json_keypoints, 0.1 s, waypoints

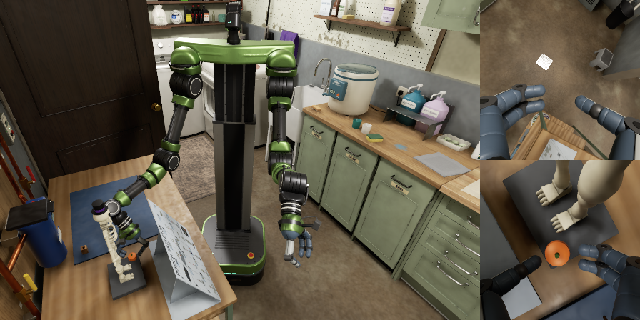R 608 -411 39, 32 2 -95, 11 -99 2, 49, tips 0 -34 130, 12 33 132, -12 32 131. L 843 251 367, 44 30 -85, 82 -52 24, 40, tips 0 29 129, 12 -28 131, -12 -28 130. Base. Camera 1363 72 1069, -83 -2 -55, -4 100 2
{"right": {"points": [568.9, -412.8, 152.6, 603.7, -376.4, 38.3, 611.7, -445.2, 39.8], "thumb": [0.0, -33.9, 130.3], "index": [11.5, 32.6, 131.6], "middle": [-11.5, 32.5, 131.5]}, "left": {"points": [791.0, 215.3, 468.6, 868.0, 235.2, 373.9, 818.8, 266.2, 359.3], "thumb": [0.0, 29.2, 129.3], "index": [11.5, -28.0, 130.9], "middle": [-11.5, -27.9, 130.5]}, "base": [0.0, 0.0, 0.000]}

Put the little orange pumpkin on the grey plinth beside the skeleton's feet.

{"right": {"points": [543.9, -431.4, 186.5, 578.7, -393.8, 72.5, 586.6, -463.0, 73.4], "thumb": [0.0, -33.7, 130.2], "index": [11.5, 32.4, 131.7], "middle": [-11.5, 32.5, 131.6]}, "left": {"points": [791.2, 215.8, 469.1, 867.6, 235.5, 374.0, 819.0, 266.0, 359.6], "thumb": [0.0, 29.2, 129.5], "index": [11.5, -28.0, 130.8], "middle": [-11.5, -28.0, 130.7]}}
